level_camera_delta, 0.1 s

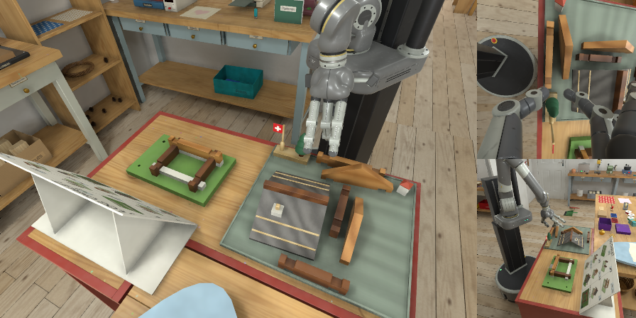R 224 486 576, 10 98 -20, -43 -13 -89, 26, tips 0 -26 176, 30 125 156, 0 24 178, -30 122 159. Camera 633, -4 71 70, 100 5 0

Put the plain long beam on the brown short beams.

R525535497496500495501t500501500i500500500m500500500r500503498
